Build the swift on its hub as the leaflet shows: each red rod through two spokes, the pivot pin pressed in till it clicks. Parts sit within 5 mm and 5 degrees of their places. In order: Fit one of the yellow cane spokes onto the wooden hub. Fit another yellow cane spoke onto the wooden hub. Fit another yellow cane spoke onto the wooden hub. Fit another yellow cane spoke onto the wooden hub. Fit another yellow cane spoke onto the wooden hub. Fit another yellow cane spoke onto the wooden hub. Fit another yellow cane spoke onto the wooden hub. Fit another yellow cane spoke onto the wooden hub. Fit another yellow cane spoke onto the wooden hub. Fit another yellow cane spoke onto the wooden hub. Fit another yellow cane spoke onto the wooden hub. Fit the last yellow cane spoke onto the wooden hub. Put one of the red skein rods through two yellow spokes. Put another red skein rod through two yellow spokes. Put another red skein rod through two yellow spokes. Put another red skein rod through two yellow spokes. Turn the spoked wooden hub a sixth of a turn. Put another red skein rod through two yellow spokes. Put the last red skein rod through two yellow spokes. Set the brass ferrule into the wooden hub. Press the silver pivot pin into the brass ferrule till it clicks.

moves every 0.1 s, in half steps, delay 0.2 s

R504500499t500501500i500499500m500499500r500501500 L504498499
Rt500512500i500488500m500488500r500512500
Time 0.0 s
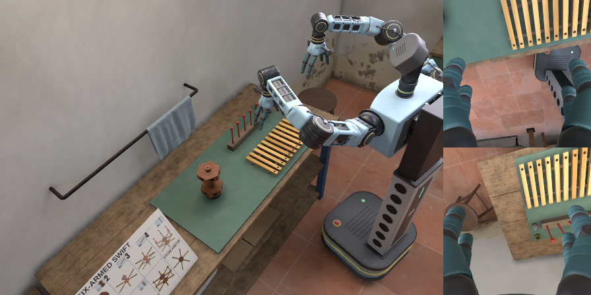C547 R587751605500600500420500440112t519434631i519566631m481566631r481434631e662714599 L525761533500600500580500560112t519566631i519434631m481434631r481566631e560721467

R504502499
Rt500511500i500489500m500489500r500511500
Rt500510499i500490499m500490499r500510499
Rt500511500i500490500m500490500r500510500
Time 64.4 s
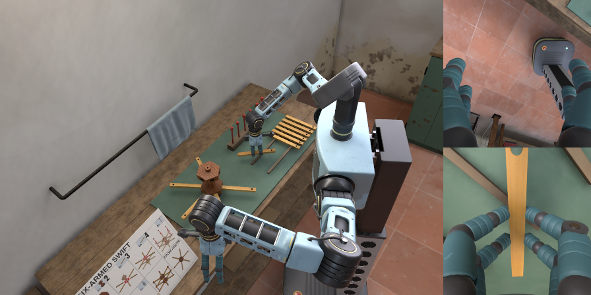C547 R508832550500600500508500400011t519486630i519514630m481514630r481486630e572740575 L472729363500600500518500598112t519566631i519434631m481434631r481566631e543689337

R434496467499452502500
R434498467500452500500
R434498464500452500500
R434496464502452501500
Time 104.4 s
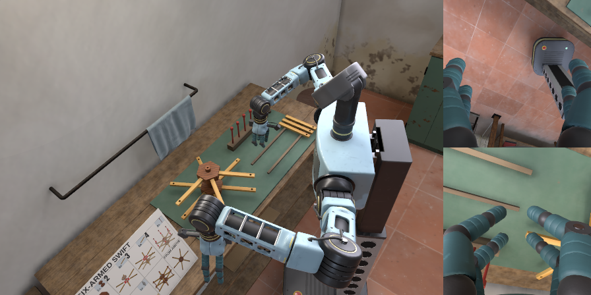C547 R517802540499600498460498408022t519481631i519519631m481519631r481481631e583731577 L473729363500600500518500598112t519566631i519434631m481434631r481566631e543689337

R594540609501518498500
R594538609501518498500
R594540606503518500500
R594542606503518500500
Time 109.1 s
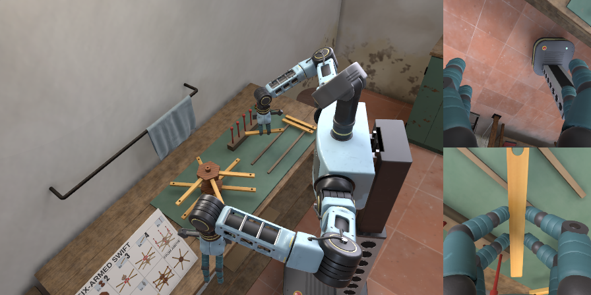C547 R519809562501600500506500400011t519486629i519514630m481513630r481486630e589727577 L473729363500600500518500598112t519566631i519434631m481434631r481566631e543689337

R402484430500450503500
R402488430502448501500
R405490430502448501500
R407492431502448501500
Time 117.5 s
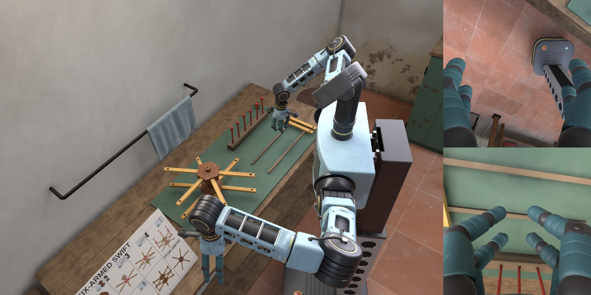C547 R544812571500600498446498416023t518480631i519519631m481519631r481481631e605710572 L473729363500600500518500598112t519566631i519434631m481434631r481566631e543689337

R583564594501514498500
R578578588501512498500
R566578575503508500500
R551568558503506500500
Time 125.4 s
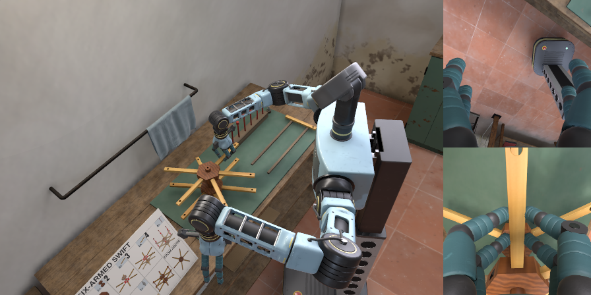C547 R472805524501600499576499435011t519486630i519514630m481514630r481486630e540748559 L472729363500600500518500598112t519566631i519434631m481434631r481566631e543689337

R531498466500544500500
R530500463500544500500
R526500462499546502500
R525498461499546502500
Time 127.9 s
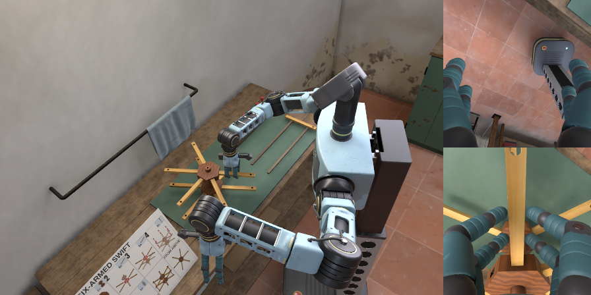C547 R481805497500600498482498402021t519481630i519519631m481519630r481481631e536756551 L472729362500600500518500598112t519566631i519434631m481434631r481566631e543689337

Rt500498501
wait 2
R502482501t500503499i500496499m500495498r500504499
R506464505t500510496i500485495m500484494r500515495
R522452523500502500500t500504499i500495499m500493498r500505499
R542454547500506500500t500510497i500485495m500484495r500515495
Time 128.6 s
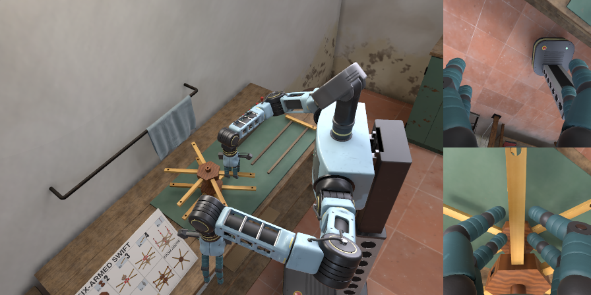C547 R481803497500600498482498402023t519481630i519519630m481519630r481481630e536756551 L472729362500600500518500598112t519566631i519434631m481434631r481566631e543689337

R563466575500510500500t500495502i500507503m500508503r500493503
R579482593500512500500t500494502r500492503
R590494605501514498500
R593500607501516498500
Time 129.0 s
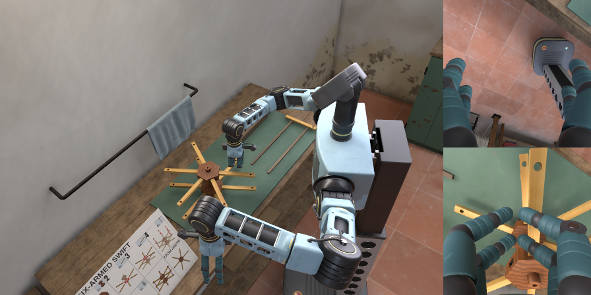C547 R488796505499600498479498402010t519486629i519512629m481510628r481489629e541753557 L472729362500600500518500598112t519566631i519434631m481434631r481566631e543689337

R594506609501516498500
R593510607501516498500
R593514607501514498500
R593518607501514498500
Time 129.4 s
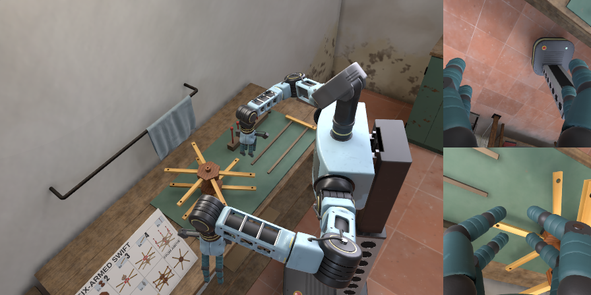C547 R502797522499600499471498404022t519480631i519519631m481519631r481481631e559748570 L473729363500600500518500598112t519566631i519434631m481434631r481566631e543689337

R594522606501516498500
R593526605501516498500
R591530603501516498500
R591532603501514498500
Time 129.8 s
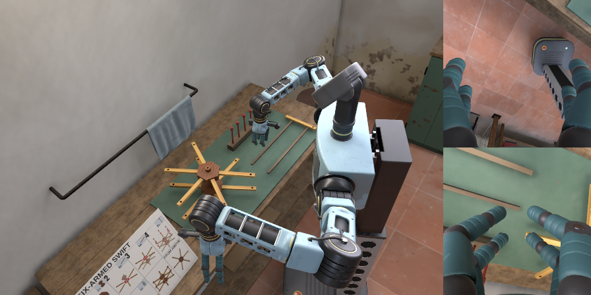C547 R517800540499600499462499407023t519480631i519519631m481519631r481481631e581734577 L473729363500600500518500598112t519566631i519434631m481434631r481566631e543689337

R588532604501514498500
R588532604501514498500e562424476
R588532604501516498500e554438475
R590532605500516500500
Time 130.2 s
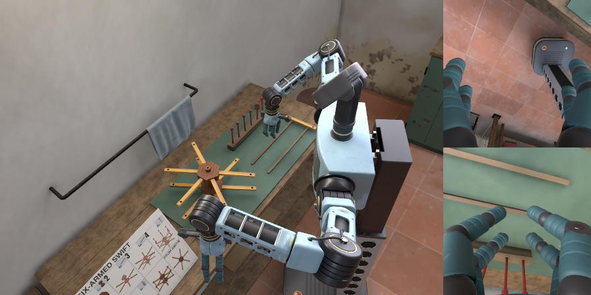C547 R532806557500600499455499411023t519480631i519519631m481519631r481481631e596717576 L473729363500600500518500598112t519566631i519434631m481434631r481566631e543689337

R591534603500516500500
R591534603503516500500
R591534603503516500500
R590536602503514500500
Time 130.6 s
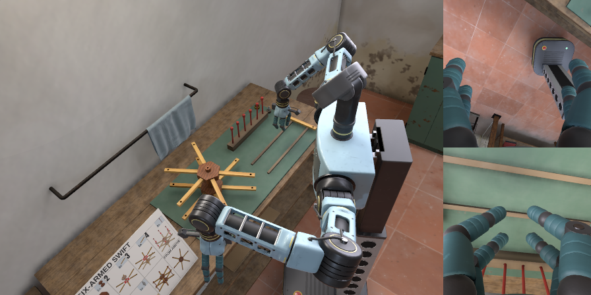C547 R546811574499600499447498415023t519480631i519519631m481519631r481481631e604707571 L473729363500600500518500598112t519566631i519434631m481434631r481566631e543689337

R586546600503514500500
R582558596501512498500
R577572589501510498500
R570578581501510498500
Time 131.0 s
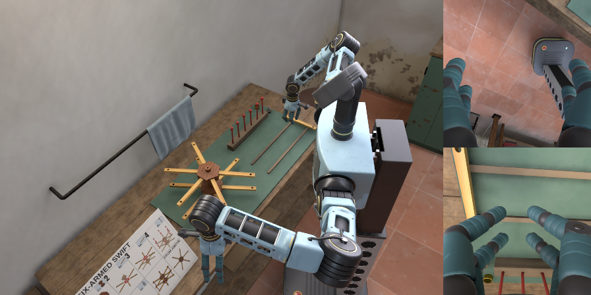C547 R560818591499600499440499420023t519480631i519519631m481519631r481481631e606705570 L473729363500600500518500598112t519566631i519434631m481434631r481566631e543689337

R558570565
R542556547503506500500
R525534526
hold
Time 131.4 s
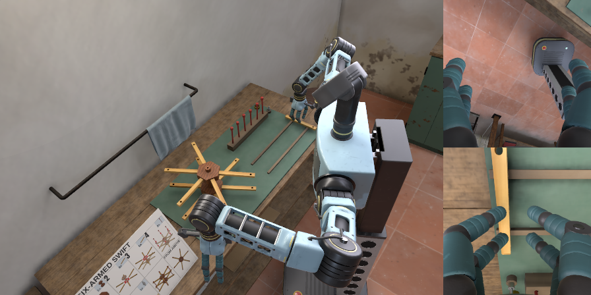C547 R571831604500600499436499423023t519480631i519519631m481519631r481481631e604713573 L473729363500600500518500598112t519566631i519434631m481434631r481566631e543689337

R506504502
hold
hold
hold
hold
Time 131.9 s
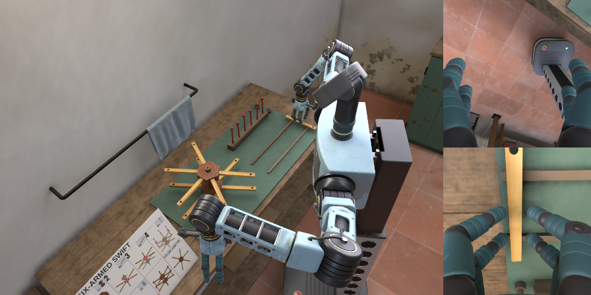C547 R574834606500600500435500424023t519480631i519519631m481519631r481481631e602716574 L473729363500600500518500598112t519566631i519434631m481434631r481566631e543689337

hold
R500498497
hold
R501498496
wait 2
R501500498
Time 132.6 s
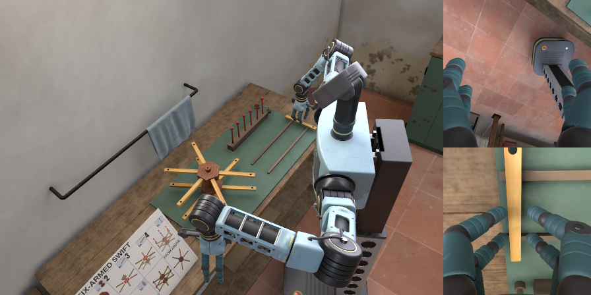C547 R573834606500600500435500424023t519480631i519519631m481519631r481481631e602716574 L473729363500600500518500598112t519566631i519434631m481434631r481566631e543689337

hold
R503508500
R507522504500498500500
R507530504
R506532502
R503526500t500504500i500495500m500496500r500505500
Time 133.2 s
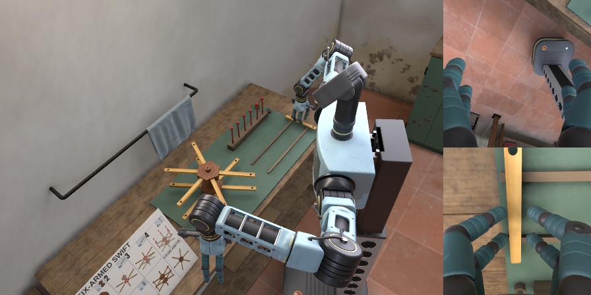C547 R574835606500600500435500424023t519480631i519519631m481519631r481481631e602717574 L473729363500600500518500598112t519566631i519434631m481434631r481566631e543689337

R500520497
R503512497t500504500m500496500
Rt500502499i500495498m500496498r500505498
R501494498t500511495i500482492m500482492r500518492
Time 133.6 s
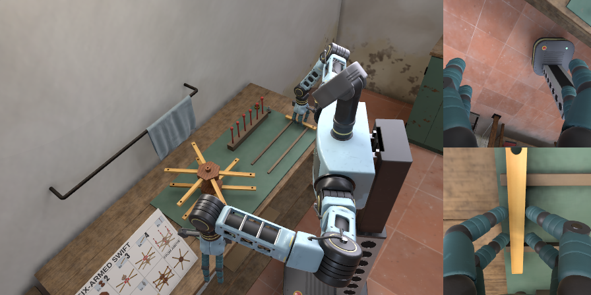C547 R574840607500600500436500423017t519483631i519516631m481517631r481484631e600720575 L473729363500600500518500598112t519566631i519434631m481434631r481566631e543689337

R500474497t500519490i500470483m500470483r500530483
R495452493t500522489i500466479m500466480r500534479
R490430487500498500500m500467480
R472422474500490500500
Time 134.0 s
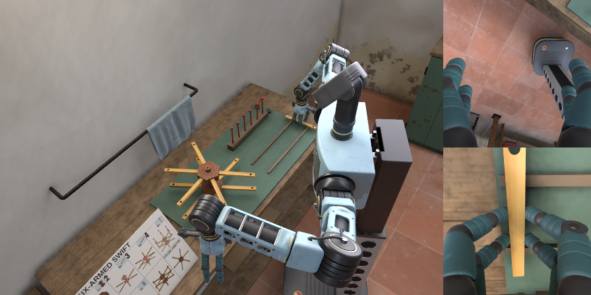C547 R574839606500600500436500423012t519485630i519514630m481514630r481486630e600720575 L473729363500600500518500598112t519566631i519434631m481434631r481566631e543689337

R444428454500476500500
R420440437500464500500
R406448425500456500500
R399452422500452500500
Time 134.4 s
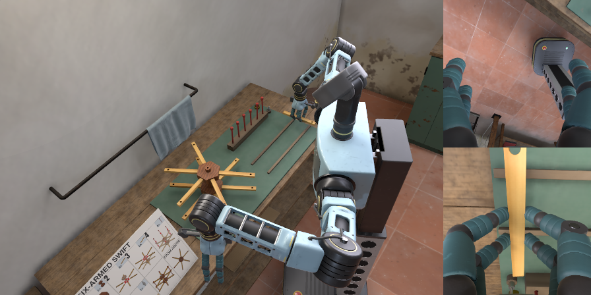C547 R570828603500600500440500420011t519486629i519513630m481514630r481486630e604712572 L473729363500600500518500598112t519566631i519434631m481434631r481566631e543689337

R397452421500452500500
R397454421499452502500
R397454421499452502500
R397456421499452502500
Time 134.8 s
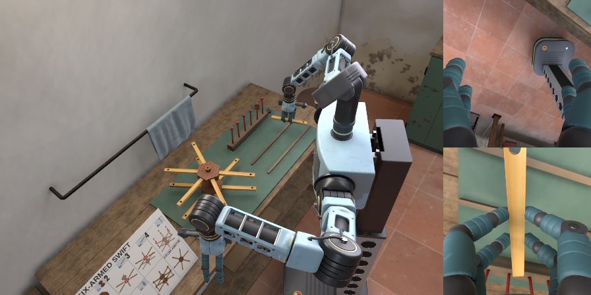C547 R553820590501600501462501407011t519486629i519513630m481514630r481486630e603710572 L473729363500600500518500598112t519566631i519434631m481434631r481566631e543689337

R395458419499452502500
R397462418499452502500
R397466418500452500500
R395472419500452500500
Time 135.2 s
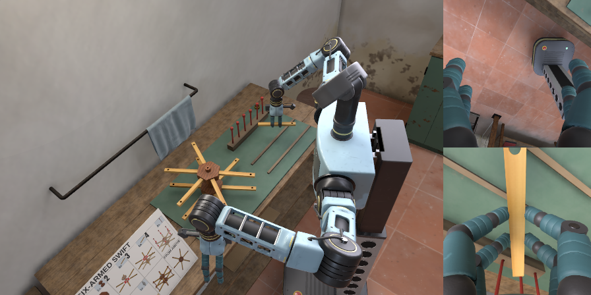C547 R536813577500600500489500401011t519486629i519513630m481514630r481486630e599714575 L473729363500600500518500598112t519566631i519434631m481434631r481566631e543689337

R395476419499452502500
R395480419499454502500
R395482419499454502500
R394486418500452503500e396578485
